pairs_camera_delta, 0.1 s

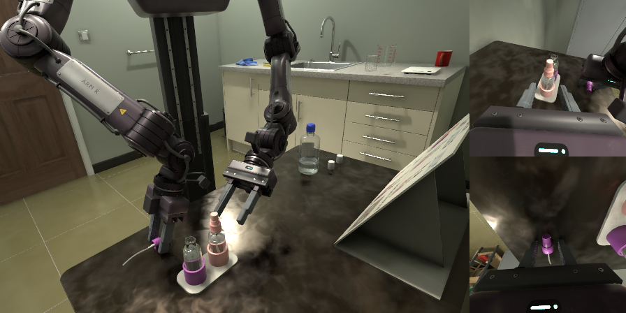R -174 193 611, -22 96 17, 66 28 -70, 42. L -9 121 568, -46 76 -46, -83 -19 52, 48. Base. Camera 436, -6 -91 -42

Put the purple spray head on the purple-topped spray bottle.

R: position x=+0 y=+0 z=+0 rotation rx=-0.1 ry=+0.1 rz=+0.0 grip=-29 | L: position x=+0 y=+0 z=+0 | base forward=+0 left=+0 turn_left=+0.0
